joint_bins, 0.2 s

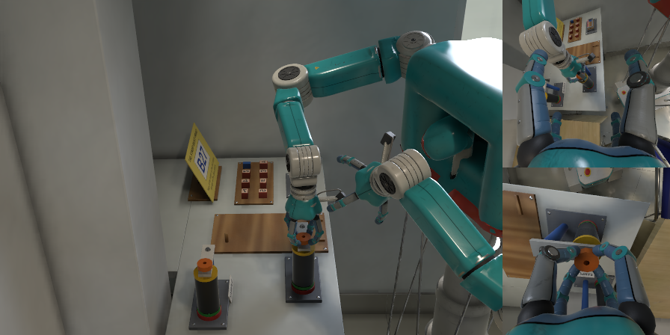R joints 70 36 -78 99 76 -82 47, 414 -108 158, -1 -2 -100, 86 51 -2, 29, tips 0 -21 123, 22 0 123, 0 22 122, -21 0 123. L joints 51 45 -33 123 -84 70 -88, 359 53 376, -5 -78 -63, -95 -16 27, 126, tips 0 73 123, 73 0 123, 0 -73 123, -73 0 123. Torso joints 516. Base. Camera 903 1018 1091, -26 -82 -51, -94 33 -4

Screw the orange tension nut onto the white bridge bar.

123 127 134 128 124 123 213 30 128 128 128 128 128 128 129 128 128 128 128 128 128 128 128 128 128 128 128 255 128 128 128 128 128 128 128 128 128 128 128 128 128 128 128 128
